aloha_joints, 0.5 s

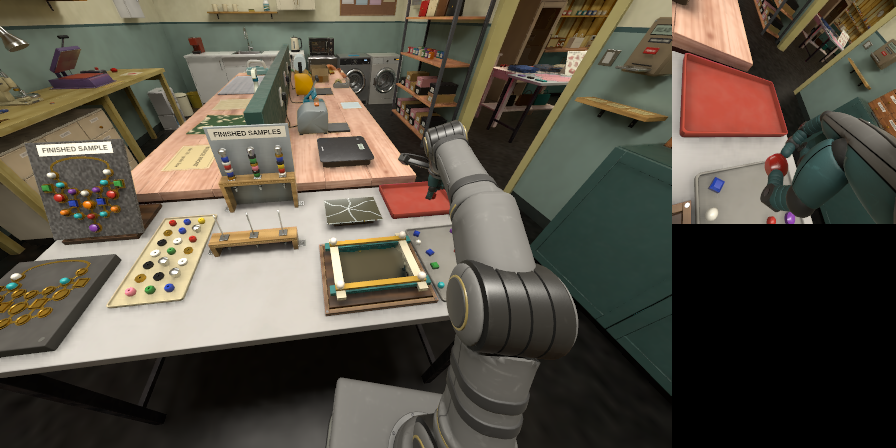R joints -15 16 -16 73 -18 61 39, 579 -24 167, 0 0 -100, 84 -55 0, 10, tips 15 23 91, 15 53 92, 6 38 52. Torso joints 407. Base. Head 8 42. Camera 39 169 528, 73 10 -68, 14 -99 0
[-0.270, 0.273, -0.274, 1.266, -0.312, 1.073, 0.682, 0.12, 0.015, 0.023, 0.091, 0.015, 0.053, 0.092, 0.006, 0.038, 0.052, 0.407, 0.000, 0.000, 0.000, 0.140, 0.731]

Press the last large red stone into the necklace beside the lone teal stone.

[-0.270, 0.271, -0.274, 1.267, -0.313, 1.072, 0.682, 0.00, 0.015, 0.032, 0.087, 0.016, 0.045, 0.088, 0.006, 0.038, 0.052, 0.407, 0.005, 0.111, 0.165, 0.140, 0.731]
